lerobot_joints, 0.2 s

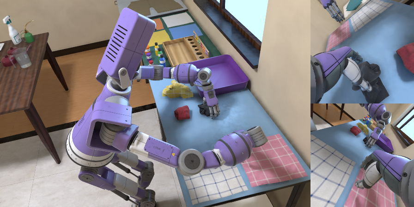R joints 93 25 -58 55 96 -83 -78, 585 -109 854, 0 0 -100, -17 99 0, 48, tips 15 15 124, 21 78 126, 4 79 125, -12 79 122. L joints 66 45 -39 85 76 -76 -53, 516 243 788, -2 17 -99, -28 94 17, 88, tips 15 5 125, 21 -98 126, 4 -98 125, -13 -99 122. Torso joints 404. Base. Camera 302 -881 1876, -6 75 -66, 99 -3 -13
{"right_j1.pos": 92.7, "right_j2.pos": 24.8, "right_j3.pos": -58.4, "right_j4.pos": 55.3, "right_j5.pos": 95.7, "right_j6.pos": -83.4, "right_j7.pos": -77.6, "right_grip.pos": 50, "right_thumb_x.pos": 15.2, "right_thumb_y.pos": 15.4, "right_thumb_z.pos": 124.4, "right_index_x.pos": 21.0, "right_index_y.pos": 77.9, "right_index_z.pos": 125.5, "right_middle_x.pos": 4.0, "right_middle_y.pos": 78.5, "right_middle_z.pos": 125.2, "right_ring_x.pos": -12.3, "right_ring_y.pos": 78.6, "right_ring_z.pos": 121.9, "left_j1.pos": 65.6, "left_j2.pos": 45.3, "left_j3.pos": -39.1, "left_j4.pos": 85.4, "left_j5.pos": 75.9, "left_j6.pos": -75.7, "left_j7.pos": -53.3, "left_grip.pos": 92, "left_thumb_x.pos": 14.9, "left_thumb_y.pos": 4.9, "left_thumb_z.pos": 124.5, "left_index_x.pos": 21.4, "left_index_y.pos": -98.4, "left_index_z.pos": 125.7, "left_middle_x.pos": 3.6, "left_middle_y.pos": -98.2, "left_middle_z.pos": 125.5, "left_ring_x.pos": -12.8, "left_ring_y.pos": -98.6, "left_ring_z.pos": 122.0, "t1.pos": 404.2, "forward.pos": 0.0, "left.pos": 0.0, "turn_left.pos": 0.0}

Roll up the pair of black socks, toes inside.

{"right_j1.pos": 92.7, "right_j2.pos": 24.7, "right_j3.pos": -58.4, "right_j4.pos": 55.3, "right_j5.pos": 95.7, "right_j6.pos": -83.4, "right_j7.pos": -77.7, "right_grip.pos": 50, "right_thumb_x.pos": 15.4, "right_thumb_y.pos": 15.3, "right_thumb_z.pos": 124.4, "right_index_x.pos": 21.0, "right_index_y.pos": 78.1, "right_index_z.pos": 125.5, "right_middle_x.pos": 4.1, "right_middle_y.pos": 78.8, "right_middle_z.pos": 125.0, "right_ring_x.pos": -12.3, "right_ring_y.pos": 78.7, "right_ring_z.pos": 121.9, "left_j1.pos": 65.6, "left_j2.pos": 45.3, "left_j3.pos": -39.1, "left_j4.pos": 85.4, "left_j5.pos": 75.9, "left_j6.pos": -75.6, "left_j7.pos": -53.3, "left_grip.pos": 85, "left_thumb_x.pos": 14.9, "left_thumb_y.pos": -0.1, "left_thumb_z.pos": 124.5, "left_index_x.pos": 21.4, "left_index_y.pos": -94.4, "left_index_z.pos": 125.7, "left_middle_x.pos": 3.6, "left_middle_y.pos": -93.2, "left_middle_z.pos": 125.5, "left_ring_x.pos": -12.8, "left_ring_y.pos": -94.6, "left_ring_z.pos": 122.0, "t1.pos": 404.2, "forward.pos": 0.0, "left.pos": 0.0, "turn_left.pos": 0.0}
